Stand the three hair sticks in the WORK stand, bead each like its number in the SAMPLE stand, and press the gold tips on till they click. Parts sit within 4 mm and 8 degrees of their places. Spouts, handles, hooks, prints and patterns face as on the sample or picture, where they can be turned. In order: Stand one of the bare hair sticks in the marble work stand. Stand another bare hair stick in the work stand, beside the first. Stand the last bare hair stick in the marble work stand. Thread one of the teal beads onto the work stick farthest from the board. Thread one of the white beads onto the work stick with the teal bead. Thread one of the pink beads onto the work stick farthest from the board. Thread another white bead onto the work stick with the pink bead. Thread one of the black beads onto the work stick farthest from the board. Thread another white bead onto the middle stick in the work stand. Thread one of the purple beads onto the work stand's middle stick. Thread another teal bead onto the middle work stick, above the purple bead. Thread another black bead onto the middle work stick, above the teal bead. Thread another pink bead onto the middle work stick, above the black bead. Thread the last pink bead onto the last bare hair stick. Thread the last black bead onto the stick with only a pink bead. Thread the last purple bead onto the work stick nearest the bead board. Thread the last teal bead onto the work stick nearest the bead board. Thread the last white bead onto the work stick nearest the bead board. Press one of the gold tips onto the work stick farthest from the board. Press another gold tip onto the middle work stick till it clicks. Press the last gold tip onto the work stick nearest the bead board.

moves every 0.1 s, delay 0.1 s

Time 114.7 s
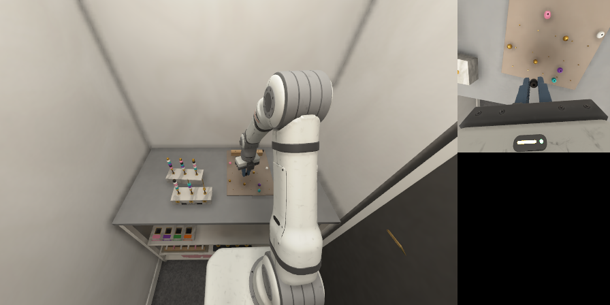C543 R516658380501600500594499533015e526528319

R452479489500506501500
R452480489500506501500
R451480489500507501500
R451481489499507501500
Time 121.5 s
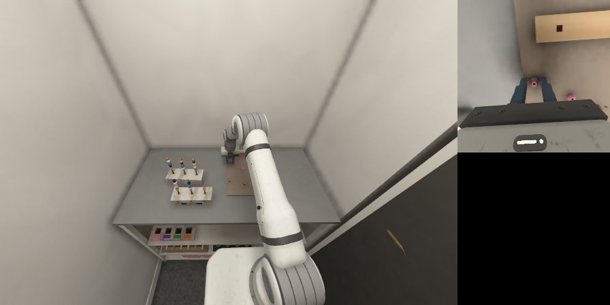C543 R501688427500600500600500504027e517570357

R500499500500500500488
hold
hold
R500500500
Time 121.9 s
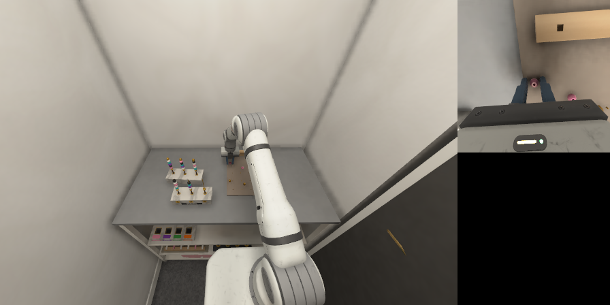C543 R501688427500600500600500504016e517570357

hold
hold
R500488500
R499476499
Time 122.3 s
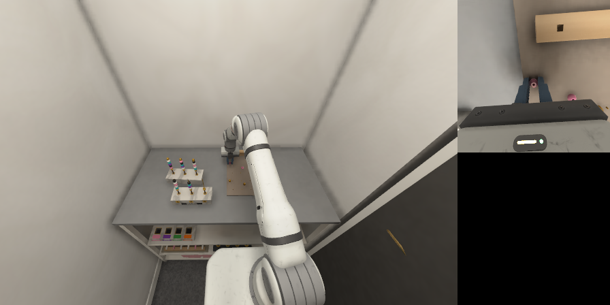C543 R501686427500600500600500504016e517569356

R496468494
R490469487
R481470477
R474472468
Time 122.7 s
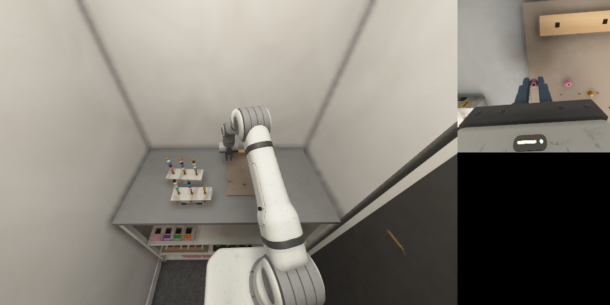C543 R496673421500600500600500504016e516558350

R470473463
R469474462
R469474463
R469474462
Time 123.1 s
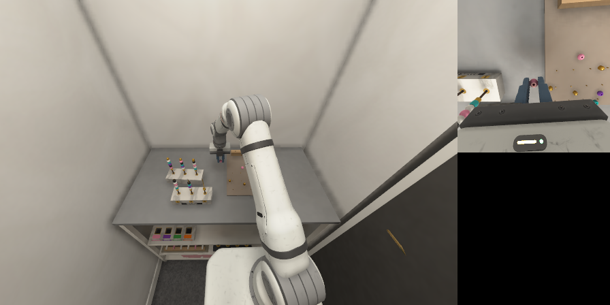C543 R483662406500600501600500504016e510546337

R470474462
R470474463
R469474463
R469474462
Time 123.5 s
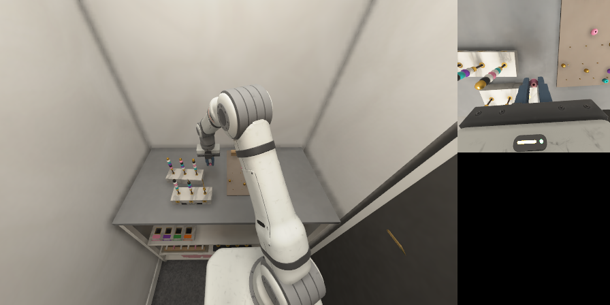C543 R470651389500600501600500504016e507536324

R469475462
R469477462
R468482462
R470487463
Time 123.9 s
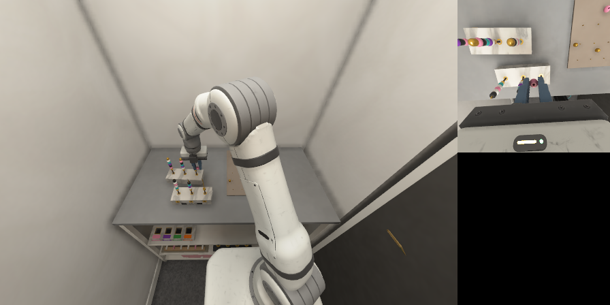C543 R457642373500600501600500504016e504530312

R477495472
R485502482
R493504492
R497502497
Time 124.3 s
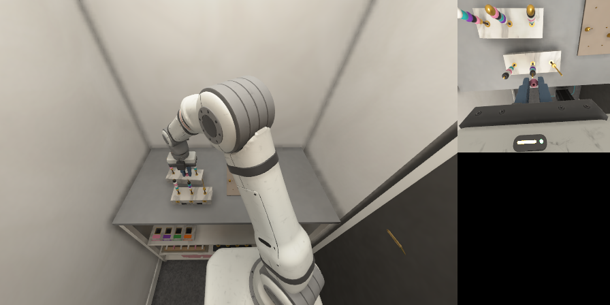C543 R450641364500600500600499504016e502529308

hold
hold
R501507500
R501514500
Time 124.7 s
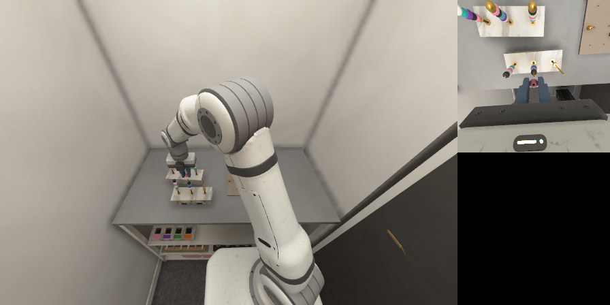C543 R450642364500600500600500504016e501529308

R500515500
R500510501
R500507500
R500508500
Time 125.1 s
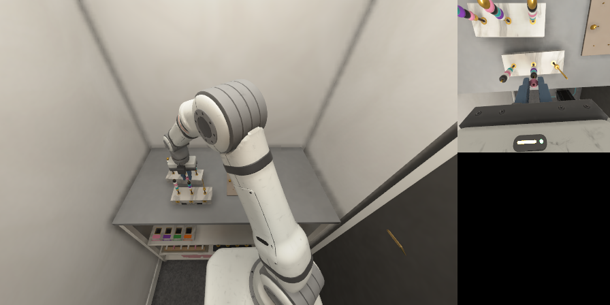C543 R450647364500600500600500504016e500531310

R500513500
R500516500
R500510499
hold
